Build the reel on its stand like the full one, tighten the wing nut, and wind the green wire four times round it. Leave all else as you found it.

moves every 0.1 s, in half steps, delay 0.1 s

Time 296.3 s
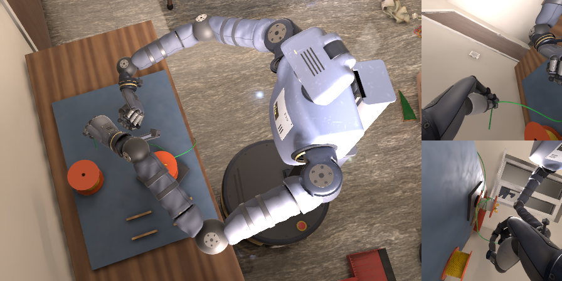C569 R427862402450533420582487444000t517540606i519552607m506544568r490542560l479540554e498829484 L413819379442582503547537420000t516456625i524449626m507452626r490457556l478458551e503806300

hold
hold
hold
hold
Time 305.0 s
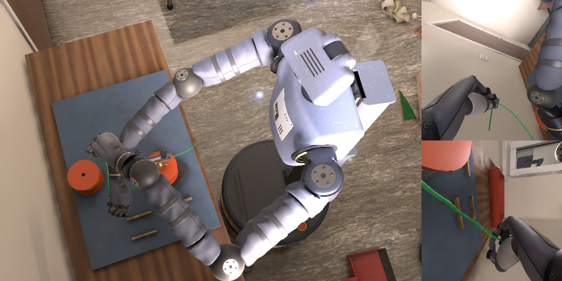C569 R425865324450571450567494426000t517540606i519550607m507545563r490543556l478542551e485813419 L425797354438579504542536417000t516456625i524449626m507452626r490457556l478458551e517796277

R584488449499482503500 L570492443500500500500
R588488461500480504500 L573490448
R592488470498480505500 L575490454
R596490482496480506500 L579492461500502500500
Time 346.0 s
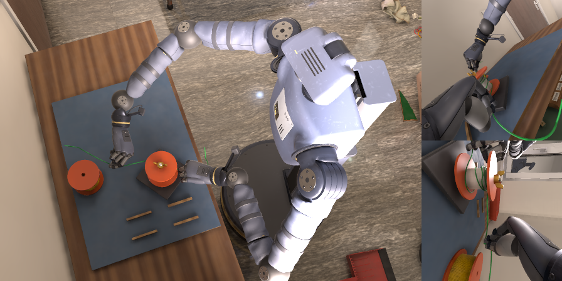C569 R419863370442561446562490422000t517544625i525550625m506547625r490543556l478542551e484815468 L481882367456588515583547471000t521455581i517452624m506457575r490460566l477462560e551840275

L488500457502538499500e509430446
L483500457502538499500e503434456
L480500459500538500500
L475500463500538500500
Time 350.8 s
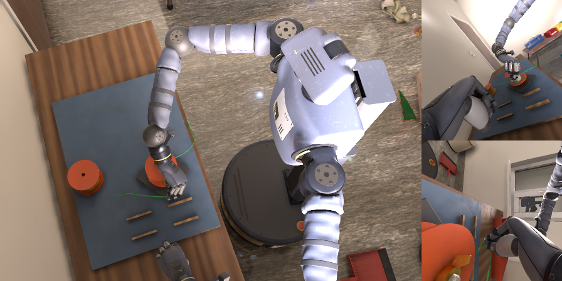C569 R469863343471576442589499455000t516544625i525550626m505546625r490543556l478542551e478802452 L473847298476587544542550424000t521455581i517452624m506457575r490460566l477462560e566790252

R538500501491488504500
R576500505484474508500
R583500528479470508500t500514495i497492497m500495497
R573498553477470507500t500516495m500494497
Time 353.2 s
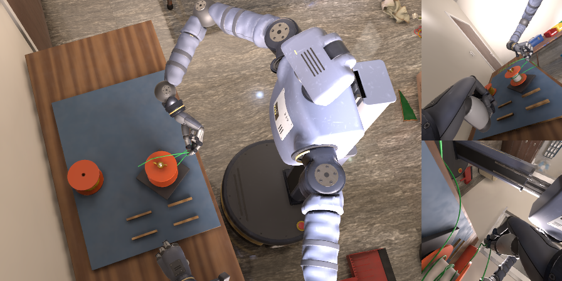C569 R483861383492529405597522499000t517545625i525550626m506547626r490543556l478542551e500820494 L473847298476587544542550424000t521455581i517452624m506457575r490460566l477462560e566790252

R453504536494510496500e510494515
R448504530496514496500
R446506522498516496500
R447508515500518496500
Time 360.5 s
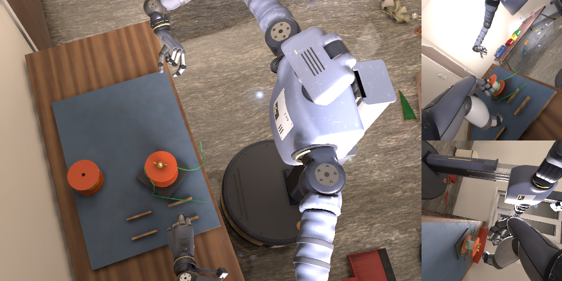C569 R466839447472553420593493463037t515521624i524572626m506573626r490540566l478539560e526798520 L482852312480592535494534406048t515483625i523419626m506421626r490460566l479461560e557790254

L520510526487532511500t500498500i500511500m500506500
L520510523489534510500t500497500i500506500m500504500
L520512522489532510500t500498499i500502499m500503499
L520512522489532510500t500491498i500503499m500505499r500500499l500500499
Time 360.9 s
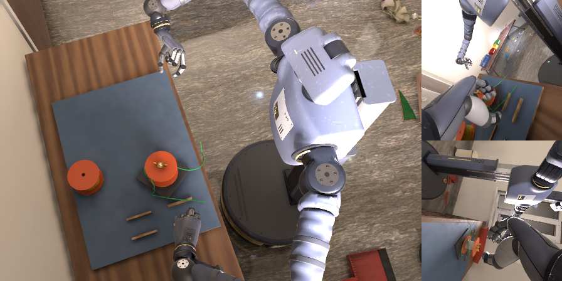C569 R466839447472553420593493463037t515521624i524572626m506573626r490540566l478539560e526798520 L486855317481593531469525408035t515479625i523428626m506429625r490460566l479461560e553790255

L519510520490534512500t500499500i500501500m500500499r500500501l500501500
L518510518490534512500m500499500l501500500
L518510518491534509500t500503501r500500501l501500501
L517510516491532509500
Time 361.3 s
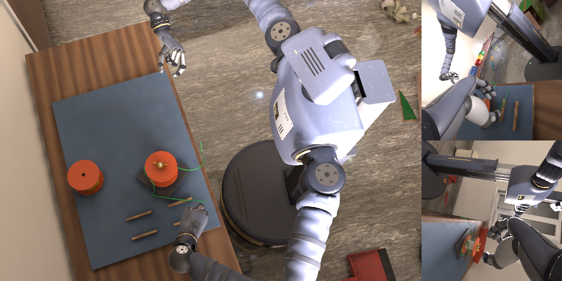C569 R466839447472553420593493463037t515521624i524572626m506573626r490540566l478539560e526798520 L490857322481594530444514418032t515477625i523429626m506430625r490460566l479461560e548789256

L518510513492532511500
L517510512492534511500e479494506
L517510512492534511500e475490512
L514510511492534511500
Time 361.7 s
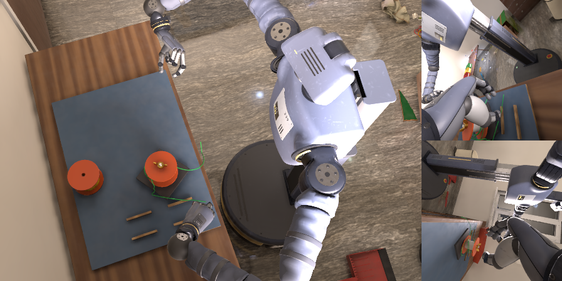C569 R466839447472553420593493463037t515521624i524572626m506573626r490540566l478539560e526798520 L494860324480594529424504435032t515477625i523429626m506430625r490460566l479461560e544788258

L514510511493534508500
L512510510493534508500
L511510508494532510500
L507506505496518506500
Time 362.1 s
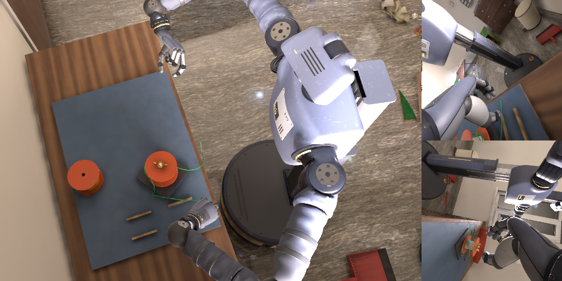C569 R466839447472553420593493463037t515521624i524572626m506573626r490540566l478539560e526798520 L497862326481594529410495457032t515477625i523429626m506430625r490460566l479461560e539788260

hold
hold
L499500498500500500500
hold
L501500502500502500500
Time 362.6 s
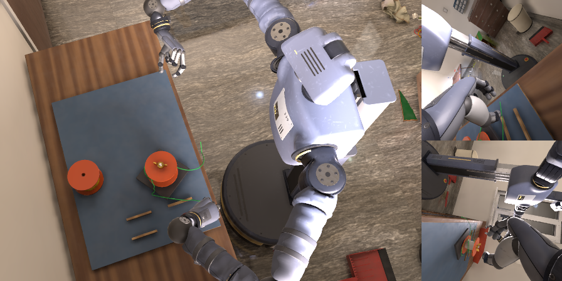C569 R466839447472553420593493463037t515521624i524572626m506573626r490540566l478539560e526798520 L497862327481594529409494459032t515477625i523429626m506430625r490460566l479461560e539788260

L504504504497514504500
L509508505495528507500
L510510506494534510500
L508508507494536510500
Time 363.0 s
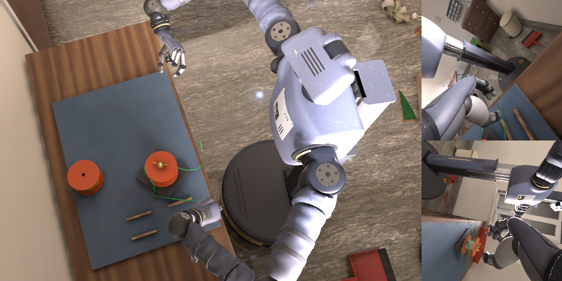C569 R466839447472553420593493463037t515521624i524572626m506573626r490540566l478539560e526798520 L498864328481594529404488475032t515477625i523429626m506430625r490460566l479461560e536788262

L505508506493536508500
L505510506493534508500
L505510506494534510500
L504508504495534509500e478492515
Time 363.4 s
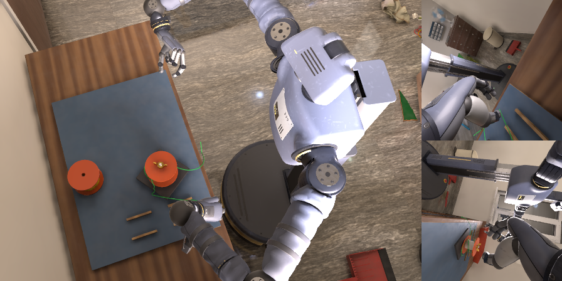C569 R466839447472553420593493463037t515521624i524572626m506573626r490540566l478539560e526798520 L500866329483594529402481503032t515477625i523429626m506430625r490460566l479461560e531787265

L502508504495534507500
L501508506493534508500
L501508506493534508500
L500506504493536508500
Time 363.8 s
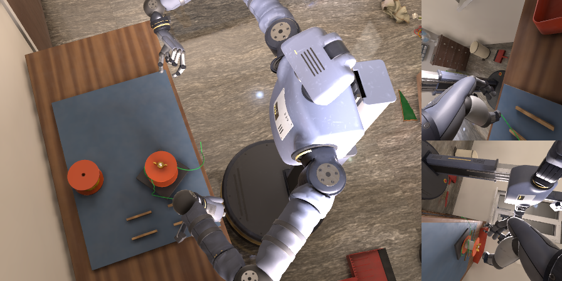C569 R466839447472553420593493463037t515521624i524572626m506573626r490540566l478539560e526798520 L500868330485594529407476529032t515477625i523429626m506430625r490460566l479461560e527786268

L498506505495536507500
L497506508495534507500
L497508508493534508500
L495506507493534508500
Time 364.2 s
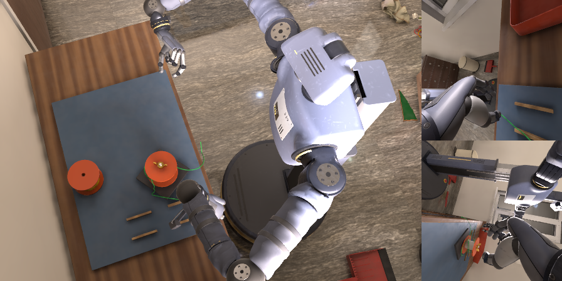C569 R466839447472553420593493463037t515521624i524572626m506573626r490540566l478539560e526798520 L500869332487595529421473554032t515477625i523429626m506430625r490460566l479461560e522785272

L494506510493534508500
L494506510493534508500e476490523
L494504510493534508500
L492502511493534508500
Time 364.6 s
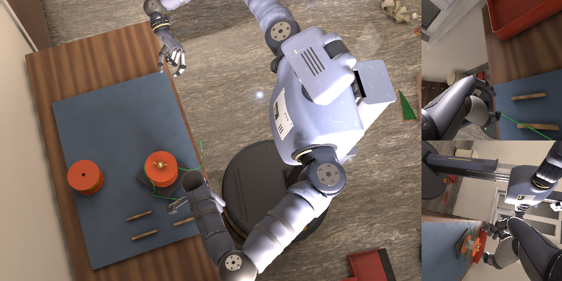C569 R466839447472553420593493463037t515521624i524572626m506573626r490540566l478539560e526797520 L498870334488596527440472574032t515477625i523429626m506430625r490460566l479461560e517784277

L492504511492534506500
L491504513492536506500
L490502516493536508500
L490500516493534508500
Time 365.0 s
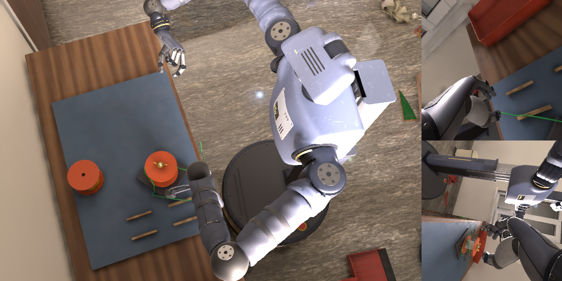C569 R466839447472553420592493463037t515521624i524572626m506573626r490540566l478539560e526798520 L496871337490597524464474589032t515477625i523429626m506430625r490460566l479461560e512783282

L490500516491532509500
L490498516491530509500
L494498510496520504500
hold
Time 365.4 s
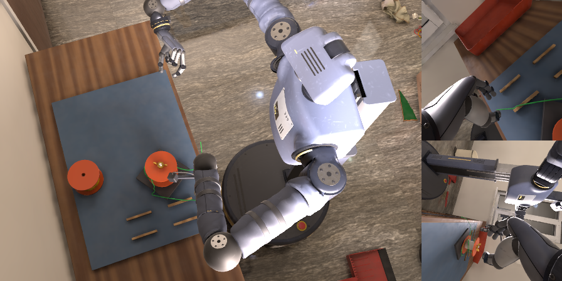C569 R466839447472553420593493463037t515521624i524572626m506573626r490540566l478539560e526798520 L494871340490597521485478596032t515477625i523429626m506430625r490460566l479461560e509782287

L500500500
hold
hold
hold
L497506504496506497500t500497499i500502499
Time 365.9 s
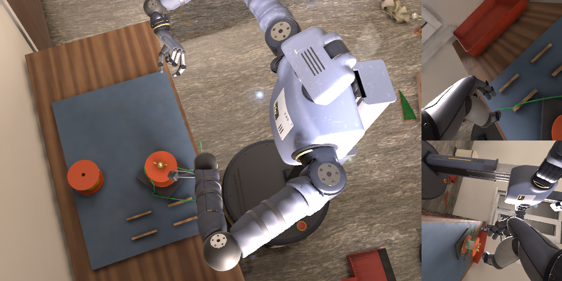C569 R466839447472553420593493463037t515521624i524572626m506573626r490540566l478539560e526798520 L494871340490597521485478596032t515477625i523429626m506430625r490460566l479461560e509782287

L495514507493512490500t501490498i500505499m500503499r500500498l500500499
L492522511490518485500t500497499i500502499m500501500r500500499
L488528512488522481500t500492498i500504499m500504499r500500498l500500498
L490530512489520483500t501486496i499507498m500507498r500500497l500500497
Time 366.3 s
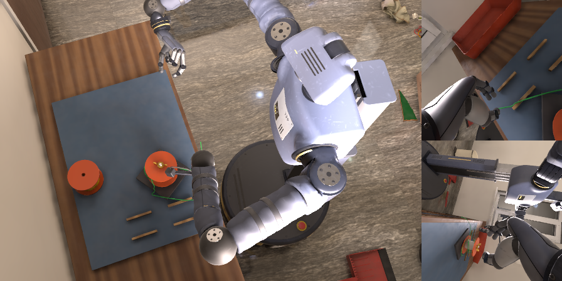C569 R466839447472553420593493463037t515521624i524572626m506573626r490540566l478539560e526798520 L493875341500599516494484599024t516471623i523433625m506431625r490460565l479461559e504784294

L494530510492514488500t501482495i499509498m499508497l501500497
L501530506496508496500t499506502i500498501m500499501r500500502l500500502
L504530503t499513504i501495502r500500502l500500502e490516516
L504524503500500500500l500500502
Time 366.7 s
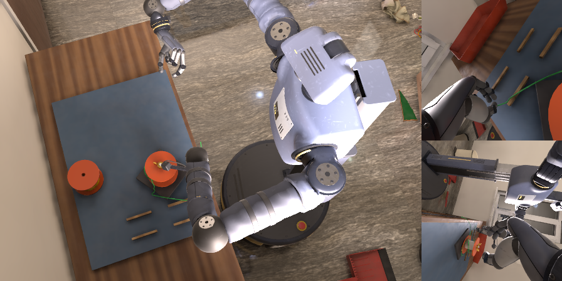C569 R466839447472553420592493463037t515521624i524572626m506573626r490540566l478539560e526798520 L492881343509599510502489599011t516463622i523437624m506436623r490460564l479461558e501788299

L501516502m500499501r500500501l500500501
L500508500
hold
hold
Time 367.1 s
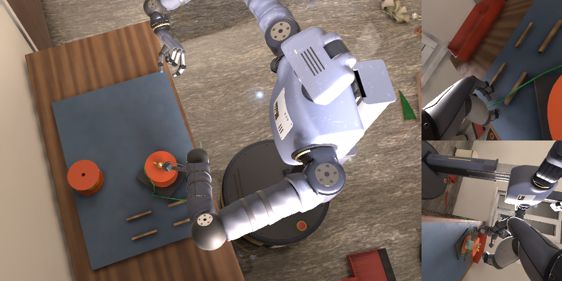C569 R466839447472553420593493463037t515521624i524572626m506573626r490540566l478539560e526798520 L493885343509599510502489599024t515472624i524434625m506434625r490460566l478461559e501790300

Ll501500500
hold
L500500500
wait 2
L500502500t500495500i500504500m500505500
hold
L500502500t500495500i500504500m500505500
Lt500496500i500504500m500505500
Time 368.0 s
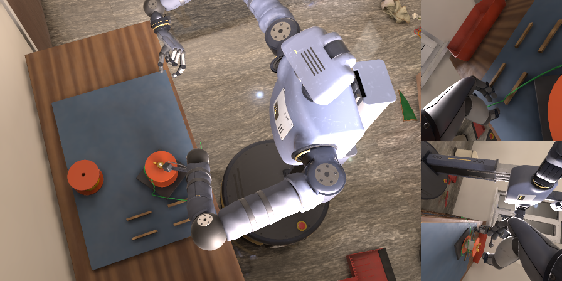C569 R466839447472553420593493463037t515521624i524572626m506573626r490540566l478539560e526798520 L493885343509599510502489599016t515469624i524437625m506438625r490460566l479461559e501790300

Lt500496500i500504500m500505500
Lt500496500i500504500m500505500
Lt500496500i500504500m500505500
Lt500496500i500504500m500505500
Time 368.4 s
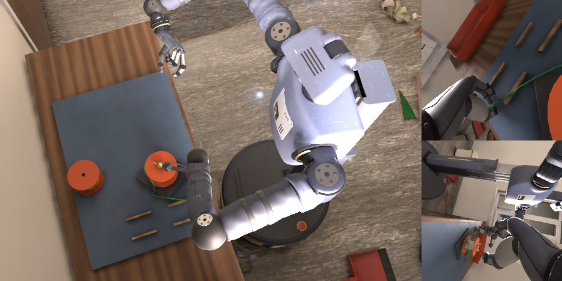C569 R466839447472553420593493463037t515521624i524572626m506573626r490540566l478539560e526798520 L493885343509599510502489599007t515464624i524441625m506444625r490460566l479461559e501790300

Lt500496500i500505500m500505500
Lt500495500i500505500m500505500
Lt500495500i500505500m500506500
Lt500493500i500505500
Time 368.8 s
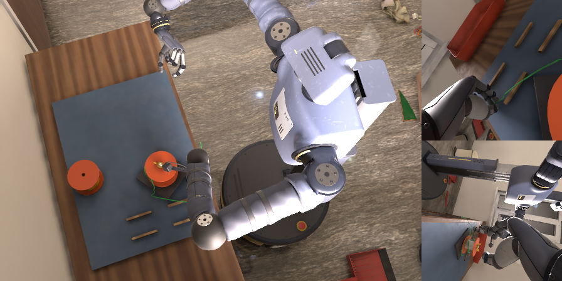C569 R466839447472553420593493463037t515521624i524572626m506573626r490540566l478539560e526798520 L493885343509599510502489599000t515461625i524446626m506448626r490460566l479461559e501790300

Lt500492499i500506499m500505499
Lt500493498i499504499m500505498
Lt501484494i497508497m499510495r500499498l500500498
Lt501476491i496511496m498513493r500500497
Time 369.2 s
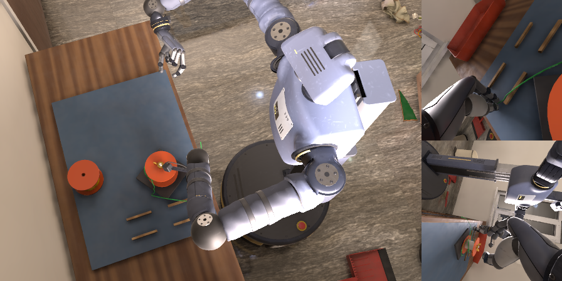C569 R466839447472553420593493463037t515521624i524572626m506573626r490540566l478539560e526798520 L493885343509599510502489599000t516461626i524450626m507450627r490460566l479461559e501790300

Lt502473489i497511495m498513493l501500497
Lr500500497
Li497509496r500500497l501499497
Lt502479491m500509494
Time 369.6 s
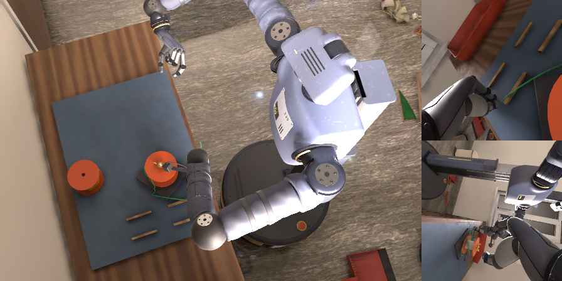C569 R466839447472553420593493463037t515521624i524572626m506573626r490540566l478539560e526798520 L493885343509599510502489599000t515454624i525452625m505454625r490460562l479461556e501790300

Lr500500497l500500498
Ll500500498
Lr500499497l500500498
Ll500499498
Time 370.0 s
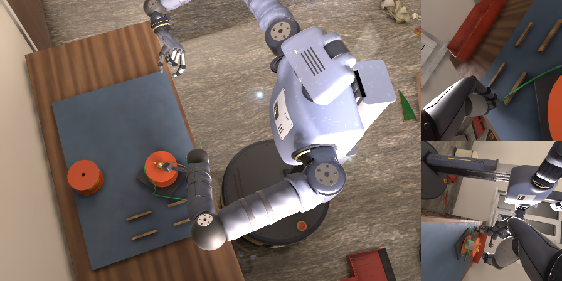C569 R466839447472553420593493463037t515521624i524572626m506573626r490540566l478539560e526798520 L493885343509599510502489599000t516453624i525450626m506453626r490460559l479460553e501790300

Lr500499498
Lr500499498l500499499
Ll500499499
L502494499r500499499
L510472502500496500500r499498499
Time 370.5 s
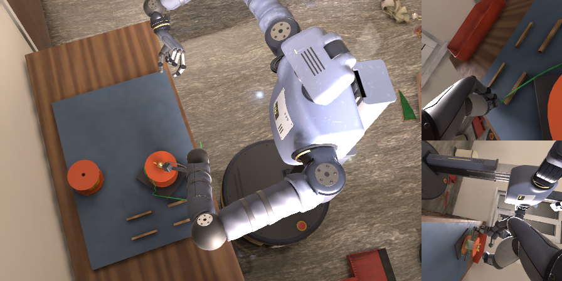C569 R466839447472553420593493463037t515521624i524572626m506573626r490540566l478539560e526798520 L493885343509599510502489599000t516453624i525450626m506453626r490459556l478459551e501790300

L519448506502494499500
L521438507502494499500
L524440508502492499500
L526444516504488498500
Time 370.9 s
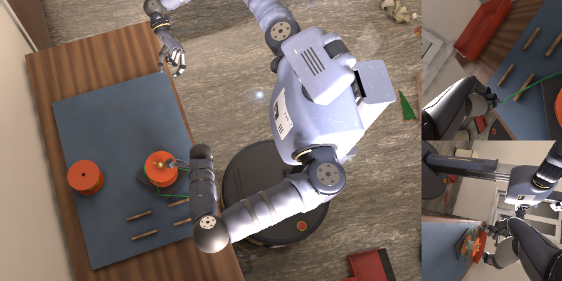C569 R466839447472553420593493463037t515521624i524572626m506573626r490540566l478539560e526798520 L497872345509599512497488599000t516453624i525450626m506453626r490457556l478459551e503783297

L525446523503484496500
L526452530504480496500
L528456538507478496500
L526460543507474496500e495484513
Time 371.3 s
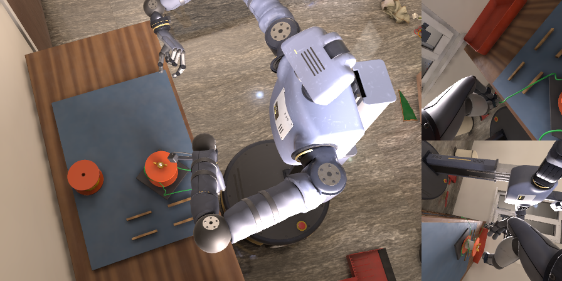C569 R466839447472553420593493463037t515521624i524572626m506573626r490540566l478539560e526798520 L503861352509598517482485597000t516453624i525450626m507453626r490457556l478459551e503779298

L521468543504476496500e492486520
L511484526503486496500
L502496508
hold
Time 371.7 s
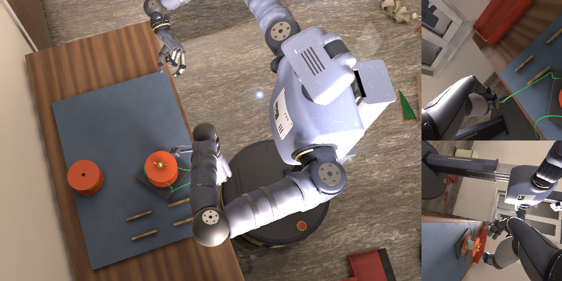C569 R466839447472553420593493463037t515521624i524572626m506573626r490540566l478539560e526798520 L506857358508598520471483594000t516453624i525450626m507453626r490457556l478459551e502777301

hold
hold
L503498505502498499500
L507494528504486498500
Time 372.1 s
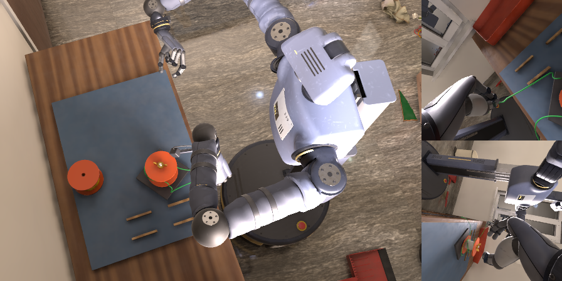C569 R466839447472553420593493463037t515521624i524572626m506573626r490540566l478539560e526798520 L506857358509597521470482594000t516453624i525450626m507453626r490457556l478459551e502777301

L511490553507472496500
L509490567509466496500
L502494571509464496500
L494496570509464496500
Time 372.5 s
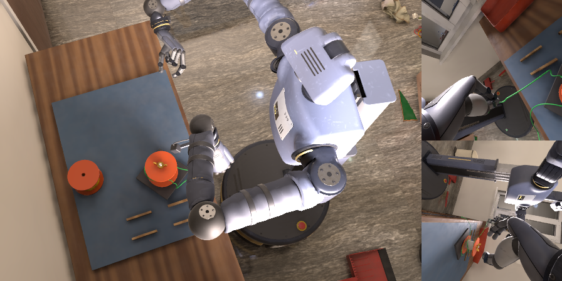C569 R466839447472553420593493463037t515521624i524572626m506573626r490540566l478539560e526798520 L508855372506596528448479583000t516453624i525450626m507453626r490457556l478459551e499780307

L488498566511466495500
L483498564512466496500
L477498563510466497500
L472498561509466496500
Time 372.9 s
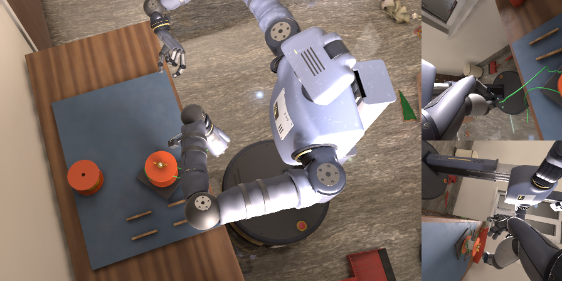C569 R466839447472553420593493463037t515521624i524572626m506573626r490540566l478539560e526798520 L504854387500594535427476564000t516453624i525450626m507453626r490457556l478459551e496784314

L467500559509464496500
L462500554509464496500
L457500553512466496500
L454502547512466496500
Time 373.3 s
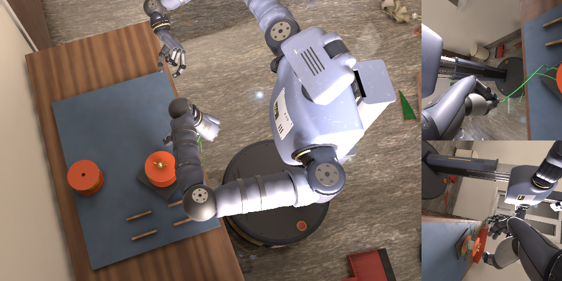C569 R466839447472553420592493463037t515521624i524572626m506573626r490540566l478539560e526798520 L495854400493591541412475541000t516453624i525450626m507453626r490457556l478459551e495788319

L452504544509466496500
L448506539509466496500
L444506536510466497500
L441506529510464497500
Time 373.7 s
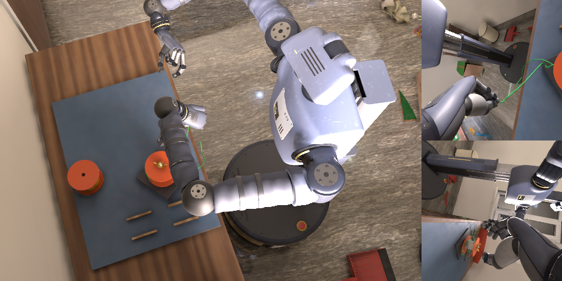C569 R466839447472553420592493463037t515521624i524572626m506573626r490540566l478539560e526798520 L483855409485589544404477515000t516453624i525450626m507453626r490457556l478459551e494792323

L438508524509464496500
L438508519509466496500
L438508515510466497500
L435508508510466497500
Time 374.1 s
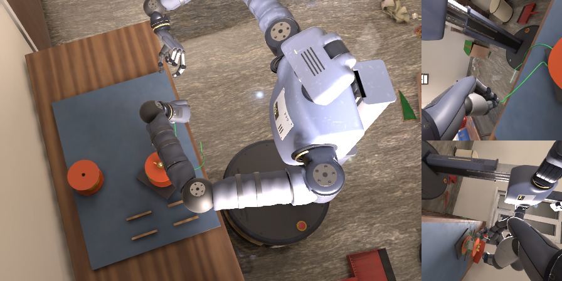C569 R466839447472553420592493463037t515521624i524572626m506573626r490540566l478539560e526798520 L469857414476586545403480487000t516453624i525450626m507453626r490457556l478459551e494796326

L435508503509466496500
L437506498509464496500
L437504493510464497500
L436506487510466497500
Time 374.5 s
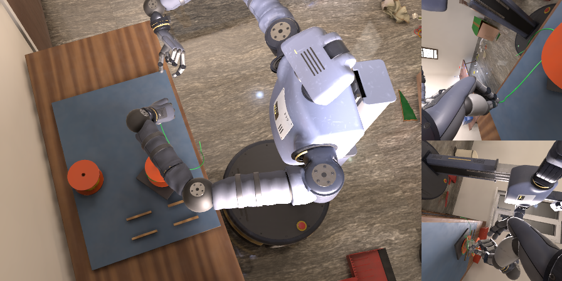C569 R466839447472553420592493463037t515521624i524572626m506573626r490540566l478539560e526798520 L454859414467584543410486460000t517453624i525450626m507453626r490457556l478459551e495800326

L437506482510466497500
L442504477509464496500
L444504472509464496500
L444506468507466496500
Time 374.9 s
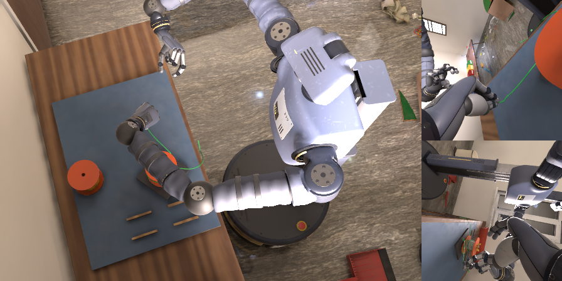C569 R466839447472553420592493463037t515521624i524572626m506573626r490540566l478539560e526798520 L440860409459583539423492436000t516453624i525449626m507453626r490457556l478459551e495803325

L446506464507466496500
L452504461510466497500
L456504457510466497500
L460502451509464496500
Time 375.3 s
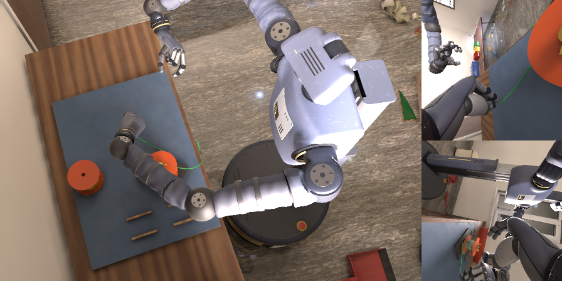C569 R466839447472553420593493463037t515521624i524572626m506573626r490540566l478539560e526798520 L429861400453582533442499418000t516453624i525449626m507453626r490457556l478459551e497805320

L463502447509466496500
L464502437508470498500
L465502426507476501500
L472504411506484504500
